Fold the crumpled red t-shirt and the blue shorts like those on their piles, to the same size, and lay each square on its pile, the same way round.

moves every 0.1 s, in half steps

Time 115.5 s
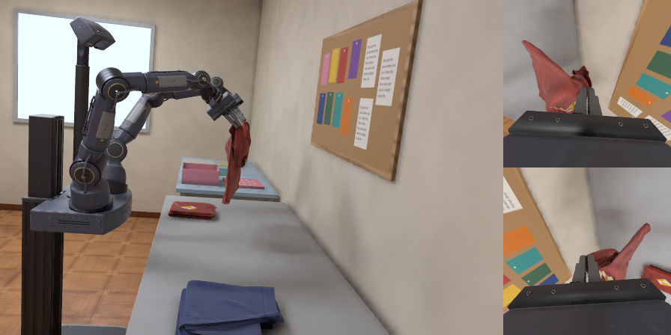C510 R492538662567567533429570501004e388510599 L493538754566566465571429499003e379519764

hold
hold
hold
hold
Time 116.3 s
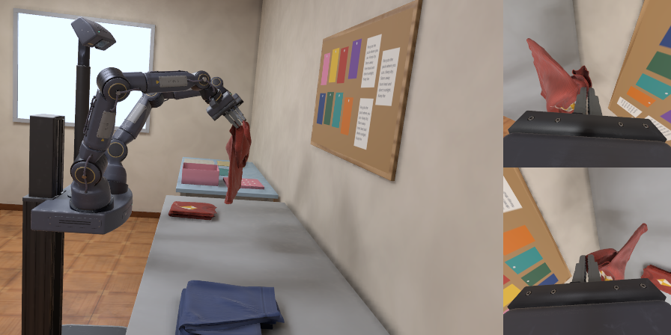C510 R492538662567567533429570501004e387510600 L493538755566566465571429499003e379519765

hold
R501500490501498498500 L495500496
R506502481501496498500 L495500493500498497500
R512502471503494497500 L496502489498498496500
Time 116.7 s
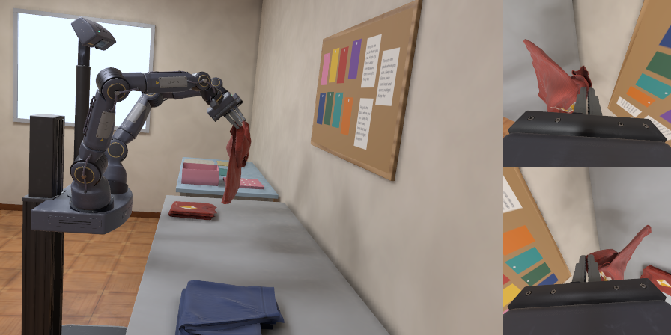C510 R493539660567566534429571500004e387510599 L493539754567566465570429500003e378518765

R516502466504492495500 L496504486498498496500
R520504462504492495500 L496506486498498496500
R521506457502492494500 L496504486498496496500
R522506456502490494500 L495506485497496495500
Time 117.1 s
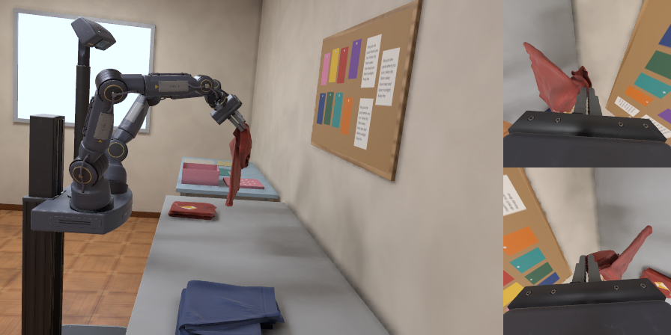C510 R497540652567563540432573498004e387512596 L493540751569563465568427502003e375517764

R521506455504490495500 L495506485497496495500
R521506455504490495500 L495506485497496495500
R521506457504490495500 L496504486498496496500
R520506462503490497500 L496504486498498496500
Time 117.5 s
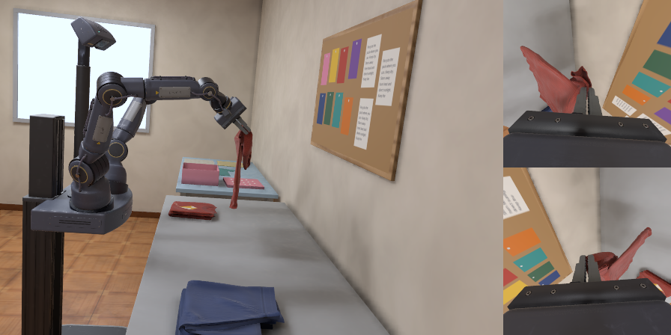C510 R502542643565560547434575494004e389514591 L492542748572560466565425506003e372516764

R517504465503492497500 L496506486498498496500
R514504472501494496500 L497504492498498496500
R508502478501496496500 L495500493
R503500487 L495498496498498499500
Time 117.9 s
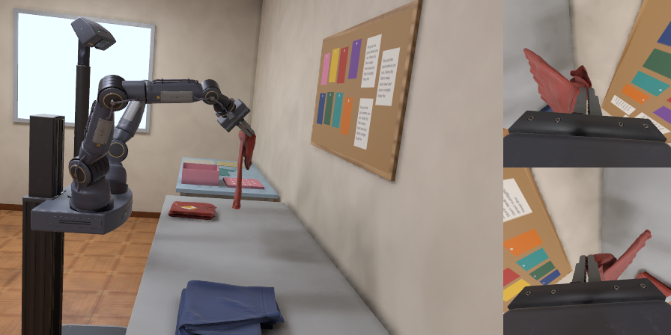C510 R505543637564558550436577492004e392517588 L492543746574558466564423507003e370515764

hold
hold
hold
hold
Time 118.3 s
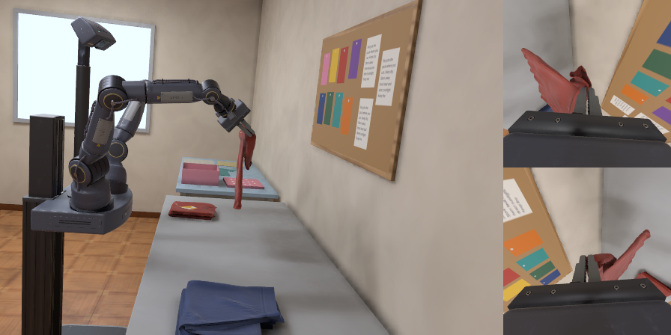C510 R505543637564558550436577493004e392517588 L492543746574558466564423508003e370515763

hold
R497498500500498500500
hold
hold
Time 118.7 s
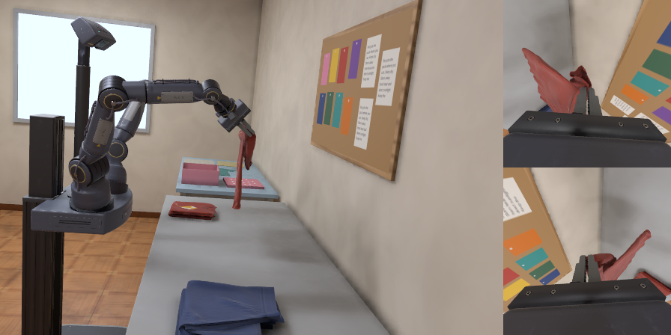C510 R505543637564558550436577492004e392517588 L492543746574558466564423508003e370515763

hold
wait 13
B508499500
B522497500
B538496501
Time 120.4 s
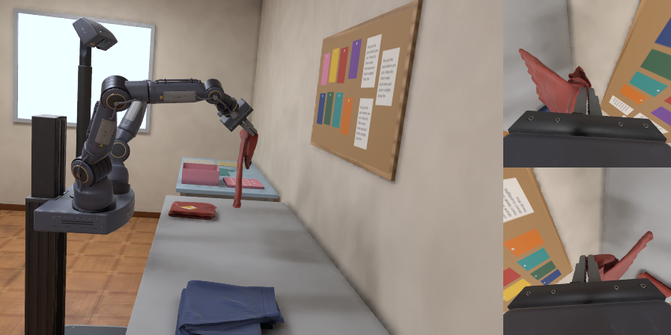C510 R510542637564558550437577492004e396517588 L496542746574558467563423508003e374515763

B548495502
B551495502
B544495501
L490494499 B532496500
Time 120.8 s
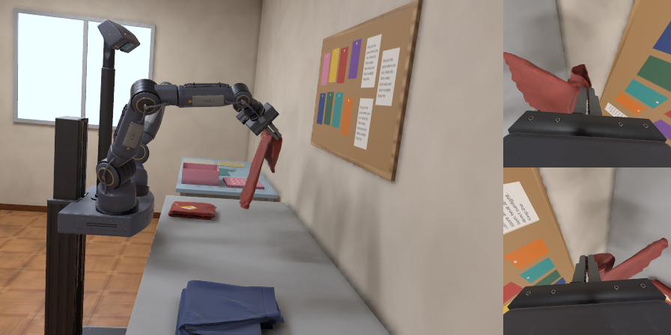C510 R532543638563559551436576492004e416517588 L518543747574558467564424508003e394515764

B515498500
hold
hold
hold
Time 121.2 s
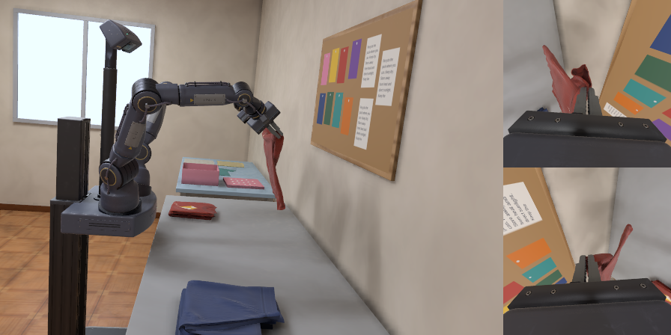C510 R531542638564558551437577492004e419517588 L518542747575558467563423508003e396514764

hold
hold
hold
hold
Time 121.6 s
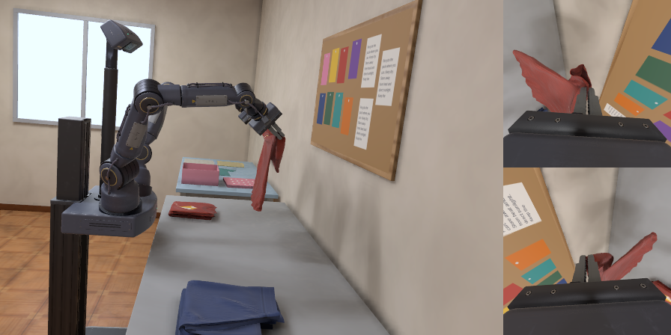C510 R533543638563558551436577492004e420517588 L519543747574558467564423508003e397515764

hold
hold
hold
hold
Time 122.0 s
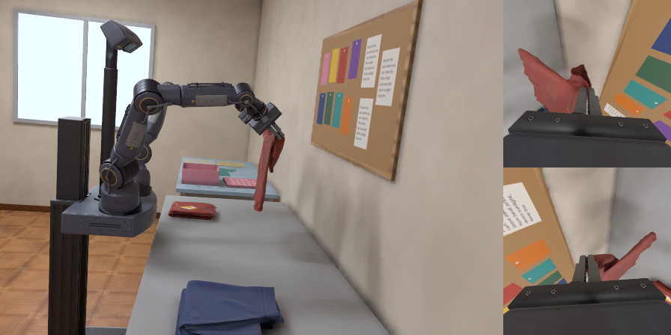C510 R533543638563558551436577492004e420517588 L519543747574558467564423508003e397515764

hold
R520506501500500497500 L520506501500500497500
R544516504500502494500 L546516505501498496500
R570530508501502493500 L570530508502498494500
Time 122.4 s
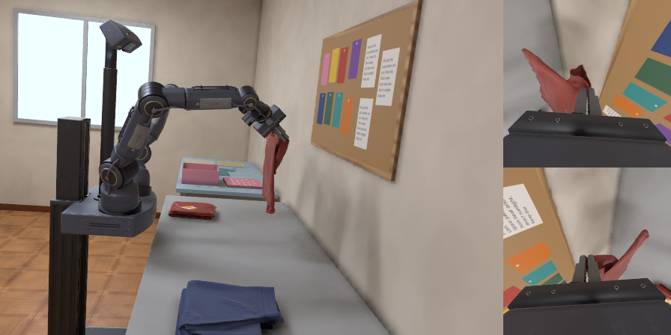C510 R539545639565557550438578492004e424519589 L526545748575557467562422508003e401517765

R580534506499502492500 L580534508502498491500
R583540505501502490500 L584540510504498490500
R581542507499504489500 L582542510503496487500
R574546506499504489500 L574544509503496487500
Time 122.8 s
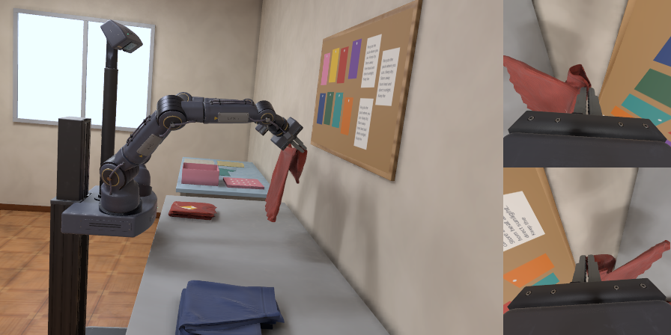C510 R557554640569553549443582493004e439528591 L544554749580552470557418508003e416525766

R564546505501504487500 L564546508505496488500
R553546503501504487500 L556546506504498490500
R544546501499504489500 L544546504502498489500
R536546502499504489500 L536548505502496489500
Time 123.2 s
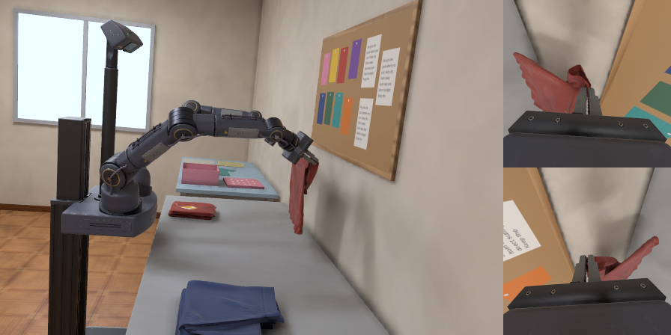C510 R569565641574547547449586494004e448536593 L555565751584547472550414507003e426534766

R528548501499504489500 L529550504504496490500
R521550500499504489500 L521548503504498490500
R514548499501502487500 L514548502502498489500
R507548501501502490500 L507548501502498489500
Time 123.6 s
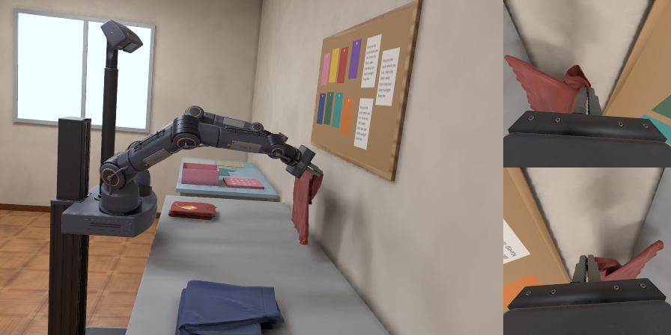C510 R573575641579541545456590495004e452542591 L560575751588541475544410506003e430540769

R501548498499504492500 L501550498504496490500
R486554498498504499500 L486552498504496498500
R468556494498504506500 L469556497502496507500
R450556494496504510500 L450554494499496513500
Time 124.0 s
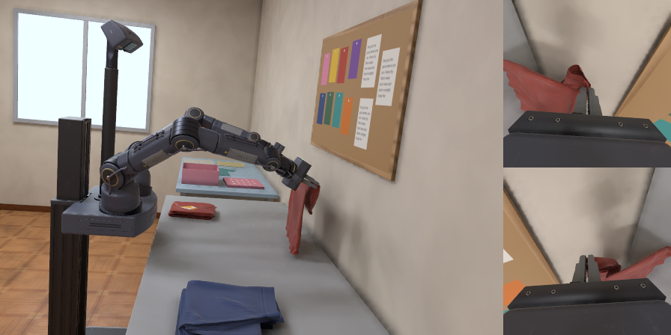C510 R570587640580542543456589495004e451544589 L557587751588542478544410505003e430542772

R437556493497504513500 L438556492499496513500
R436556492497502513500 L434554493499498513500
R438552492497502513500 L439554494499498513500
R443550493497502513500 L443550493499498513500
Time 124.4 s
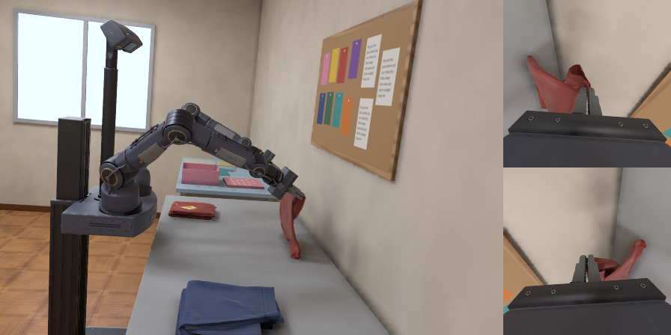C510 R557599639577550540448585494004e446538587 L544599749584550479552415507003e424537773

R440548493498502511500 L441550491501498511500
R437548493498502511500 L437548493501498511500
R436546492496502510500 L436546492499498513500
R438546492495502512500 L438546492499498513500
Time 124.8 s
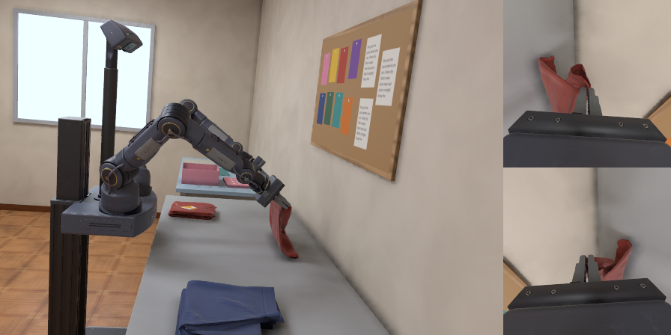C510 R544609637573557537441580493004e442534587 L531609748580557481559420508003e420533773

R440548493497502513500 L440548493501498511500
R441548494498502511500 L441548494501500511500
R443550493496500510500 L443548493501500511500
R444552491496500510500 L443552493499498510500
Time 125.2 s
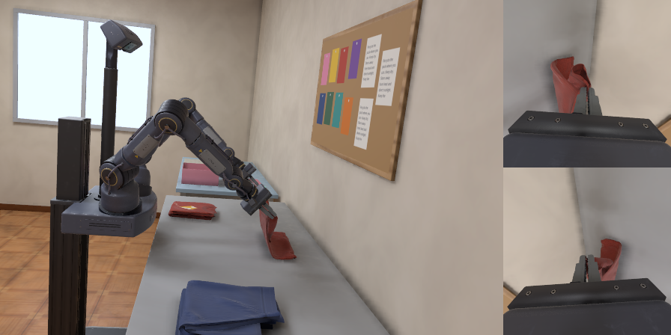C510 R532620636569563536435575492004e440531587 L519620746575563481565425508003e418531773

R446550493498502509500 L446552493501498508500
R443554493498502509500 L444554494501500508500
R444552494498500509500 L446552493501500508500
R446554493498500509500 L444554494499498510500
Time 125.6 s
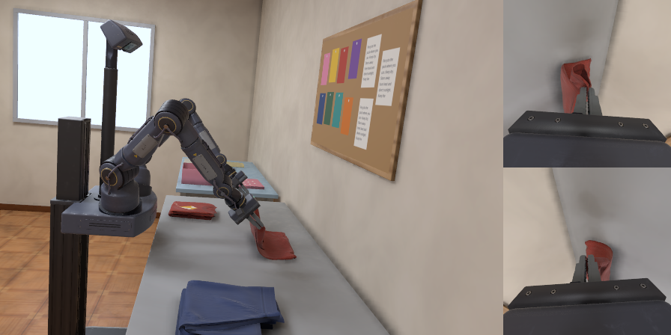C510 R521631635565568534430571491004e440531587 L508631745571568482570429508003e418532774

R446554493498502509500 L444556491499498510500e508514509
R444554494498502509500 L446554493501500508500e508518512
R441554494498500509500e511516494 L443554493501500508500e509518511
R443550493498500509500e511518491 L443550493501498508500e509516508
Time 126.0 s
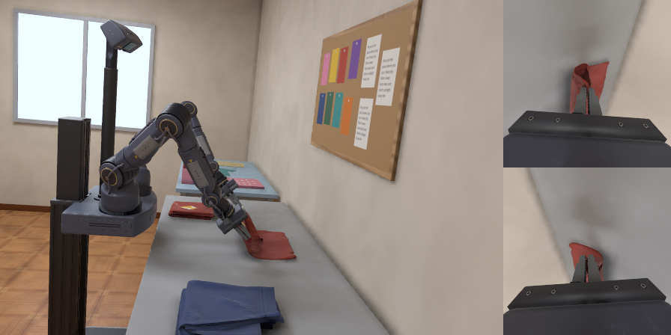C510 R510643633561572532426567491004e442534587 L497643743567572483574433509003e419535776

R441550491498502509500 L440550493499498510500
R441550491498502509500 L441548494501498508500
R440548493496502507500 L440548493502498510500
R438548492495502509500 L438546492503498508500
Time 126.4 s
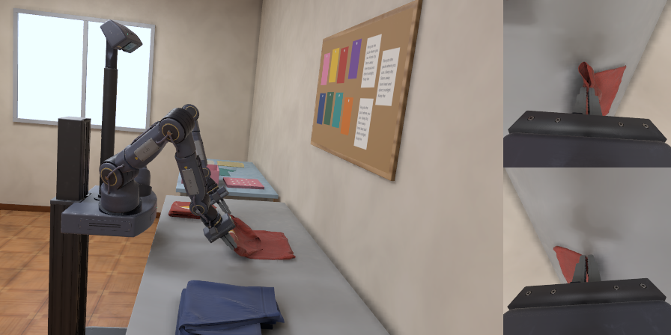C510 R498653632557576530422562491004e445537586 L485653742563576484578438509003e421539778

R438544492496502507500 L438544492502500507500
R443540493496500507500 L441542494502500507500
R447534494498500506500 L450536494499498507500
R457528495498502506500e511524491 L458528493500498506500e506522511
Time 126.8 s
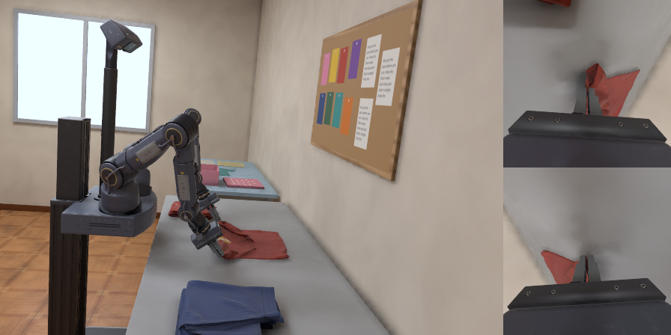C510 R486662630554580528419558490004e448541586 L473662741559579485581442510003e424544779

R467520495e508520491 L467520495e505520510
R483510498e505510497 L480510499500500503500e503510503
Re503504500 Le503502500
hold
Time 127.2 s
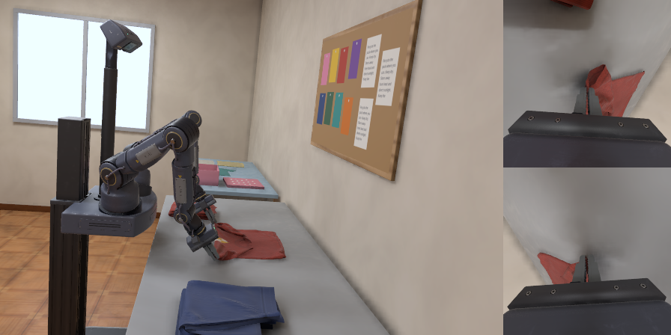C510 R483664630553580527419557490004e449544585 L470664740558580486582443510003e424546781

R497498500
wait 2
R498496499500500500510 L500496500501500498510
R501496498500500500514 L500494500501500498514
R501494498 L499494502
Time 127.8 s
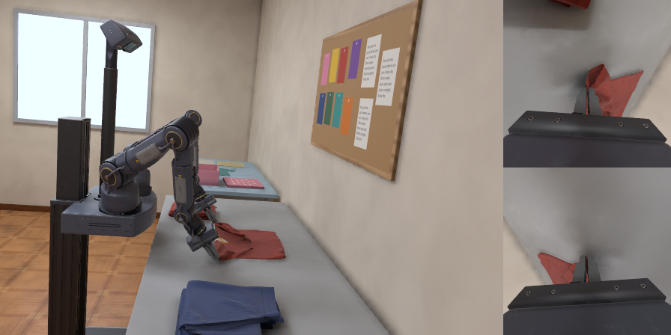C510 R484663630553580527419557490004e449544585 L470663740558580486581442509003e424546780

R501494498500500500522 L499494502500500500523
R498494499 L499494502
R498494499 L499494502
hold
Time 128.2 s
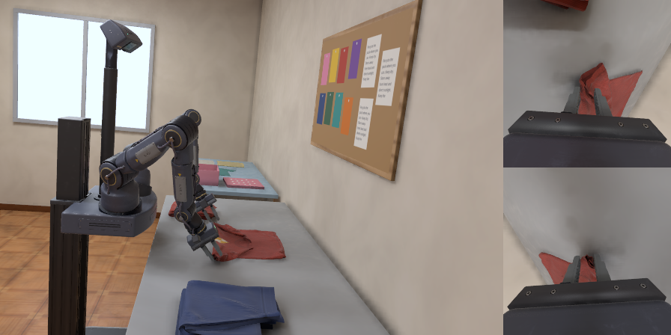C510 R484662630553580527419557490026e448543585 L471662741558580486581442509026e423545780

R498496499 L499496502
R495488493500500503500 L495488506500498503500
R491478486498502506504 L488478511502498507503
R486466480495502509500 L481466516502498510500
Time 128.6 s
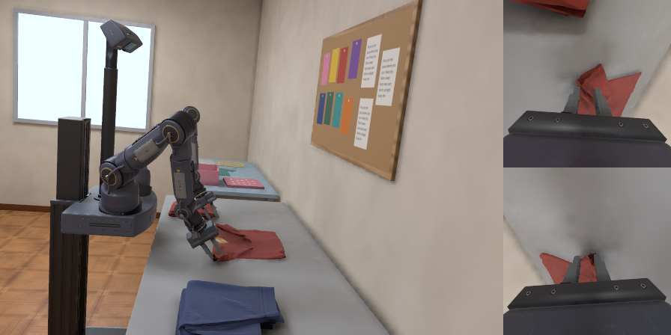C510 R483659628551582526417555490026e446539585 L469659742556582487583445510026e422541779

R486460480494502510500 L481460516502498513504
R492456485490502515500 L487456512506496518500
R495454493486504517500 L492454506510496519500
R500452500486504517500 L500454500510496519500
